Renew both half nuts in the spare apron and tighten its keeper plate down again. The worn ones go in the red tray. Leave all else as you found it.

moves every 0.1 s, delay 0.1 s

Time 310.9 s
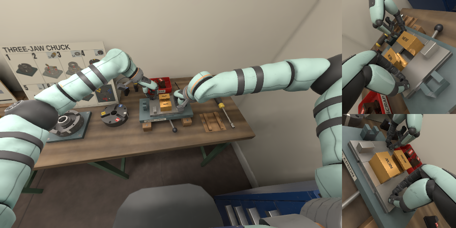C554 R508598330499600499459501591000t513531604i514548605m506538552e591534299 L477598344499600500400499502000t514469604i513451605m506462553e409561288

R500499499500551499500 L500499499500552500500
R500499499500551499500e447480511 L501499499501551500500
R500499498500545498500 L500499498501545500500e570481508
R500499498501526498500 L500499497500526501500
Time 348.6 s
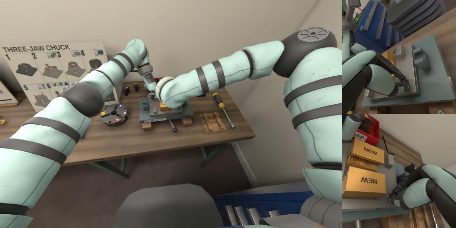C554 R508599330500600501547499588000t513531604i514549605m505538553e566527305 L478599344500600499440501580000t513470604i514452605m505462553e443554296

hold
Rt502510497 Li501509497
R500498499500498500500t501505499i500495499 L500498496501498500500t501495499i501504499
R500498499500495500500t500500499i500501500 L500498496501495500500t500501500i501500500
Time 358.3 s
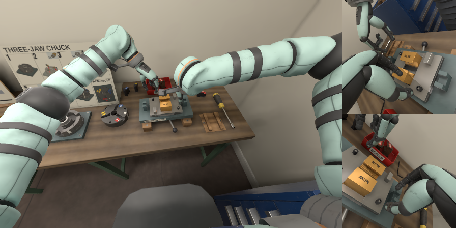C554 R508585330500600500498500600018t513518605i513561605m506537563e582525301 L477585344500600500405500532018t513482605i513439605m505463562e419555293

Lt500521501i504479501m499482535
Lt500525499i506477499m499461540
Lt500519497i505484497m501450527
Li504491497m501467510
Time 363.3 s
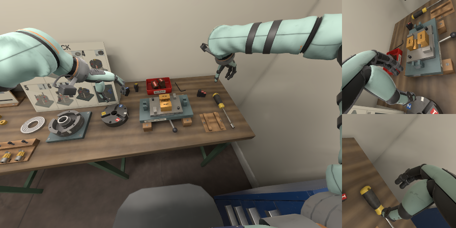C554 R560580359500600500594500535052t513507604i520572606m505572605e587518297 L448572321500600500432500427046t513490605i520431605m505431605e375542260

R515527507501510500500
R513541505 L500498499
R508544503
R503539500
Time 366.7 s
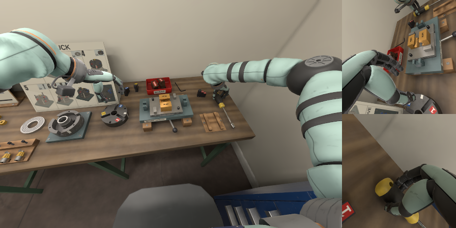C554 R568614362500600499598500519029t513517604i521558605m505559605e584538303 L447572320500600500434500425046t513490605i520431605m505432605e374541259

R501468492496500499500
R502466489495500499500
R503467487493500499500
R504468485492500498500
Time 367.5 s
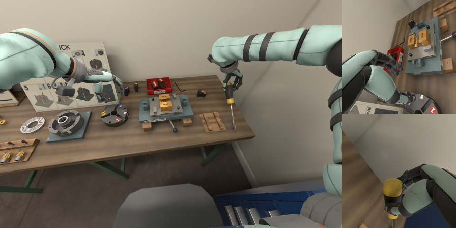C554 R570588351504598480598500520029t512517604i521558605m505559605e587521298 L447572320500600500434500425046t513490605i520431605m505432605e374541259

R505476475489500498500
R505479474488500498500e497480492
R505482474489501498500
R504487478491501498500
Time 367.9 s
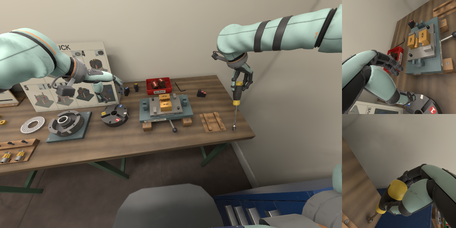C554 R572578340507593465598500520028t513518605i520558606m505558605e588512293 L447572320500600500434500425046t513490605i520431605m505432605e374541259

R503491484493500498500
R502495491496500499500e495494499
hold
R501498499499500500500
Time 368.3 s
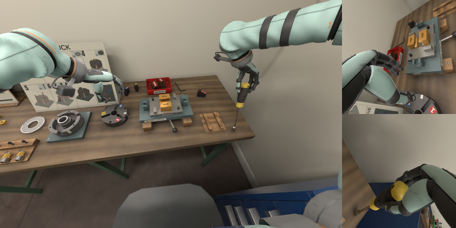C554 R574575334508590458598500520028t514518605i520558606m505558605e588507291 L447572320500600500434500425046t513490605i520431605m505432605e374541259

hold
hold
Rt500507499i499495499m500498500
R500497499t500514497i499492498m500495499
R500490499t501521494i498488497m500492497 L502499499500499500500
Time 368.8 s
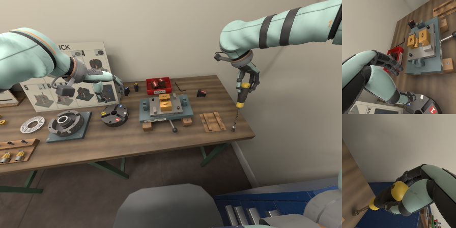C554 R574575334509590457598500520027t514518605i520558606m505558605e587507291 L447572320500600500434500425046t513490605i520431605m505432605e374541259

R499481498t501522493i498487496m500491497 L505499500499499499500
R498476497500499500500t501523493i498485496m499490497 L507500501499498497500
R495475496501495501500m499490496e495484492 L509500501499497496500
R489476494504486504500 L512500502498496496500
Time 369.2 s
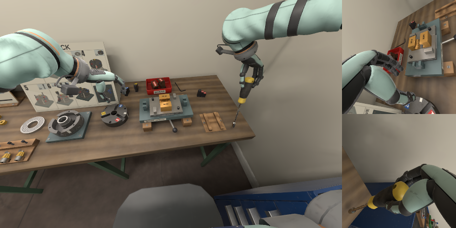C554 R573567333509590457598501522025t513520605i520558606m505556605e586503289 L450572321503600498436501423046t513490605i520431605m505432605e375542260

R484479491506477506500t502523493 L515501503497495495500
R481480489507472507500 L518501503497495494500
R479479489507470508500 L519501504497494493500
R478479488507469509500 L520501505497494493500
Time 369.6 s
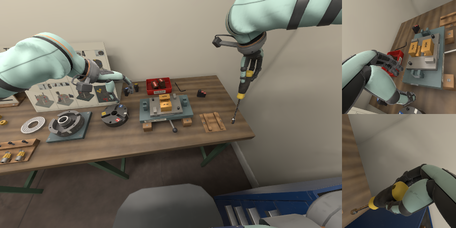C554 R565559331514595471583505556025t513519605i520557606m505556605e593499282 L457574323512599494442502419046t513490605i520431605m505432605e378544265

R478480488507469509500 L520502505497494492500
R478480488507469509500e524515488 L519502504497494492500
R478480488508469509500e523517489 L519502504497494493500
R479480488508469508500 L520502505496494493500
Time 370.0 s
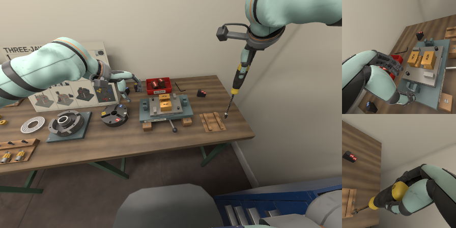C554 R555550326511599488546505588025t513519605i520557606m505556605e604502275 L466575325524597491450504413046t513490605i520431605m505432605e382547270

R478480488507468509500 L520501504497494493500
R477482490507468509500 L520501504497493492500
R477484493507469508500 L519502504497493492500
R476489497503468506500 L519502504497494493500
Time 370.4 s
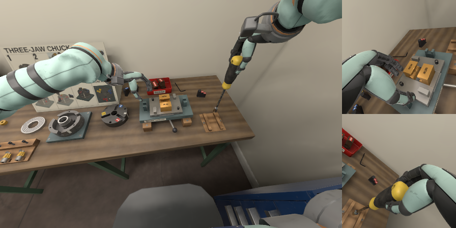C553 R545543323501600504499496600025t513519605i520557606m505556605e612508269 L475576328536593488460504409046t513490605i520431605m505432605e386550275

R475494502500467503500 L519502505497494493500
R474497506500466501500 L519502505497494492500
R473500507499466501500 L519502504496494492500
R473501508499467501500m500492498 L519502504496494493500
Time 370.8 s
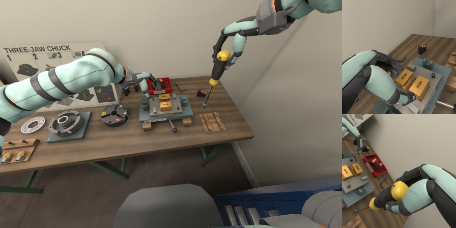C554 R533541324496600505450494587025t513519605i520557606m505556605e614512270 L484577330547587487469503405046t513490605i520431605m505432605e391554279

R473500508499467501500 L519502504497494493500
R472500508500466501500 L518504502497494492500
R472500508500466501500e479512529 L517506501497494493500
R473500507500467501500e475511529 L516509500499496496500
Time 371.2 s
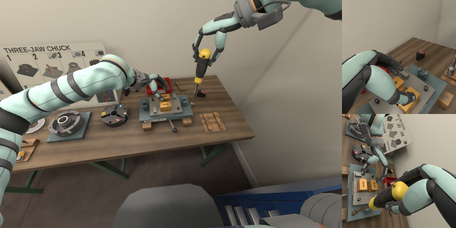C554 R521541328494600501414494550025t513519605i520557606m505556605e608516281 L493579332558581487478500402046t513490605i520431605m505432605e396558282

R474500506500468500500 L516512499
R478500506500472500500 L513512497
R482500504500478501500 L510511496500500500500
R488499502501486501500 L507508497
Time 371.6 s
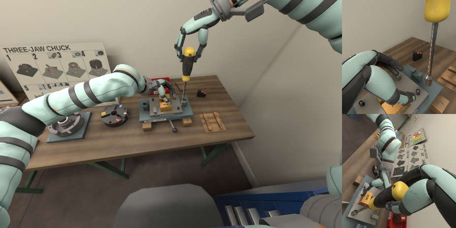C554 R511542331494600497400494507025t512519605i520557606m505556605e596521293 L500585332560579488480500402046t513490605i520431605m505432605e401563284

R494499500501492500500 L504504498
R497498499 L502501498
hold
hold
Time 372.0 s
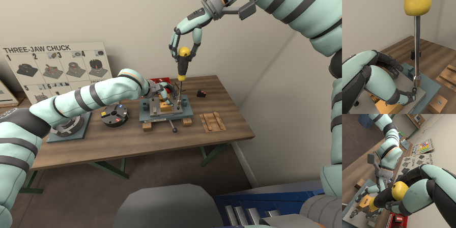C554 R508542332494600497400494496025t512519605i520557606m505556605e590523296 L502587332560579488480500402046t513490605i520431605m505432605e403565284

hold
R500501498501500500500 L502501498t500495500i500505500m500505500
R500504498 L505504498i500510500
R501505499501501500500 L507507497i500505500m500505500
R501506499501501500500 L508509497500500499500t500496500i500505500m500505500
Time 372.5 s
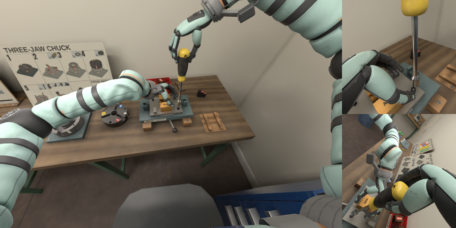C554 R508543332494600498400494496025t512519605i520557606m505556605e591523296 L503589331560579488480500402039t513487605i520435605m505435605e404566285

R500506498501501500500 L507509497t500496500i500503500m500505500
R499506498502501500500 L507508497t500496500
R500505498 L506506497m500501500
R500503499501501501500 L504504498t501491498i500505499m500504499
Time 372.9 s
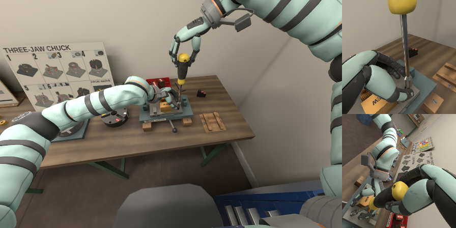C554 R508547331494600500400494498025t512519605i520557606m505556605e592525296 L506593331560579488480500402029t513483605i520440605m505441605e407570285

Lt500497500i500502500m500501500
R500499498 Lt499500500i500499500m500499500
Lt499503501m500498501
hold
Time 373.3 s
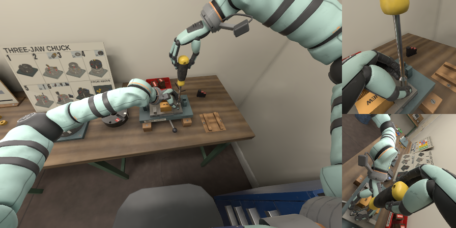C554 R508548332493600501400493498025t512519605i520557606m505556605e593526296 L507594331560579488480500402023t513478604i520443605m505442605e408571285

hold
hold
L501499498t500494500i500505500m500506500
L501499497
Lt500494500i500505500m500506500
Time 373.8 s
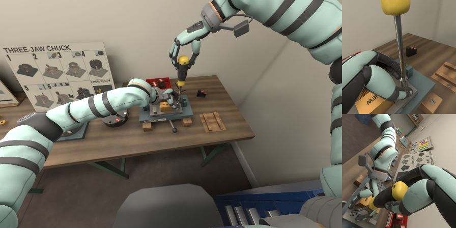C554 R508548332493600501400493498025t512519605i520557606m505556605e593526296 L507595330560579488480500402025t513480605i520441605m505441606e408571285

L500498498t500495500i500505500m500506500
Lt500495500i500505500m500506500
Lt500495500i500505500m500506500
Lt500500499i500505500m500501499
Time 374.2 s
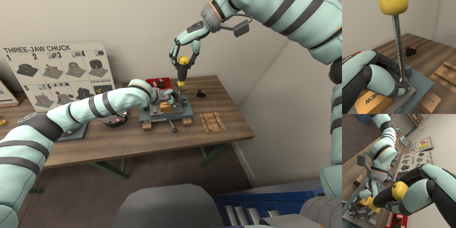C554 R508548332493600501400493498025t512519605i520557606m505556606e593526296 L508595330560579488480500402012t513473605i520448605m505449606e408571285

Lt500500499i500505500
Lt500495499i500501500m500504499
Lt501490498i500501499m500506499
Lt501488497i500502498m500506498
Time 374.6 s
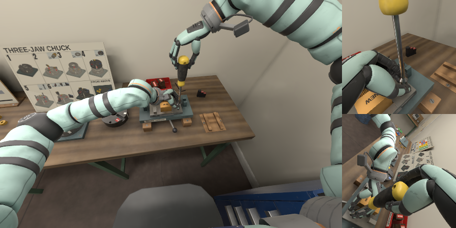C554 R508548331493600501400493498025t512519605i520557606m505556606e593526296 L508595330560579488480500402011t513474605i520452606m505450606e408571285

hold
L500499499t501490497i499503499
R500500499 L499500501
R500502499 L499502502
L500502502
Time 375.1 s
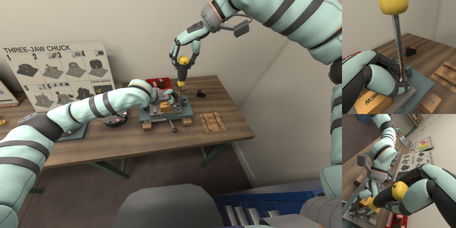C554 R508548332493600501400493498025t512519605i520557606m505556606e593526296 L508595330560579488480500402009t513472605i520451605m506450606e408571285

R499500498 L502500500
Rt504523493m500491497 L501499500
R500500499 L499500500
L498500500
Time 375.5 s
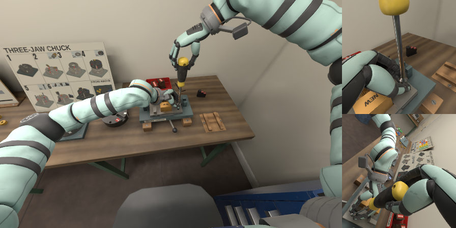C554 R508549332493600501400493498025t512519605i520557606m505556606e593527296 L508596331560579488480500402009t513472605i520451605m506450606e408572285

L497500500
L497500499
R499500499 L497499497
L499499497
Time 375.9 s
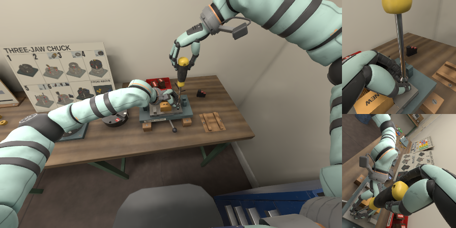C554 R508549332493600501400493498025t513519605i520557606m505556605e593527296 L507596332561579488480500402009t514472605i520451605m506450606e408572285

L500499497t499491498
L501499498
R500499498 L502498498
L502498499t500492498m499505499
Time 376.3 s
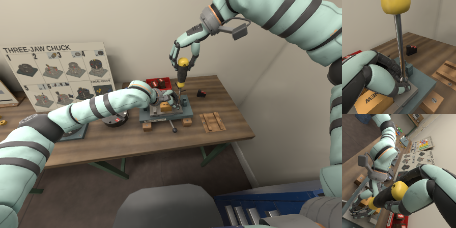C554 R508550332493600501400493498025t514519605i520557606m505556605e593527296 L507596331560579488480500402009t513472605i520451605m506450606e408572284

L502498500
R500500499 L501499500t501491497
R500501499 L500501499m500505498
Lt501490497
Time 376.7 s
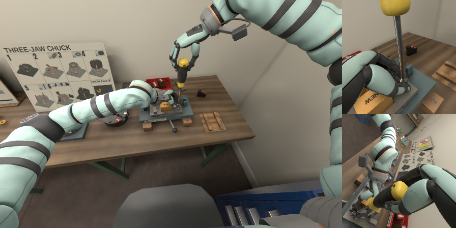C554 R508550332493600501400493498025t514519605i520557606m505556605e594527296 L508596331560579488480500402009t512473605i520451605m505451606e408572285

hold
Rt501524493m500492497 L500498499
hold
hold
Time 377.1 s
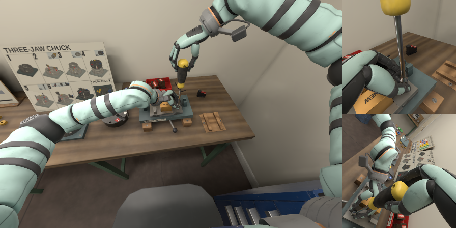C554 R508550332493600501400493498025t514519605i520557606m505556605e594527296 L508597331560579488480500402009t513473605i520451605m505451606e408572285

hold
R500499498500500498500t503533486i497481493m499487494 L498496499t500495499i500501499m500502499
R500500498500500497500t504538483i497478492m499484493 L497493499t500499500i500499500m500501500
R499502497500500497500t504539481i497476491m499483493 L494488500t500501500m500499500
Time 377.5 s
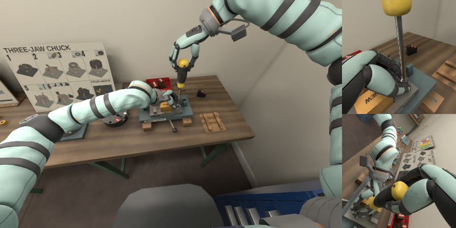C554 R508550331495600501400495498024t513520605i520557606m505556605e593527296 L507596331560579488480500402010t513473605i520450605m505451606e408572285

R498502497500500497500 L491485500t500502500i500499500m500498500
R499501497500500496500t505539481 L491485499t500502500i500498500m500496500
R500501497499504496500 L492486499t500506500i500493500m500492500
R500501498499523498500 L493487499t500510499i500488500m500488499
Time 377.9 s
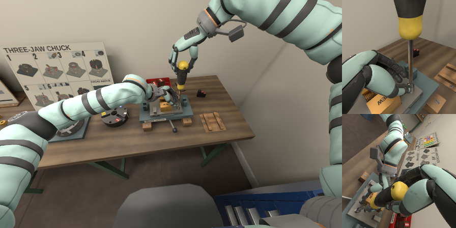C554 R508552331499600500400499500023t512520605i523556606m505555605e592526296 L504591331561579488480500402014t512475605i520449605m505448606e405569284

R500500498500544499500 L494488499t500514499i500484500m500485499
R501499498501553499500 L497492498m500488499
R500499498501554499500e496465487
R499499499500554499500t510538481i493476490 Lm500497500
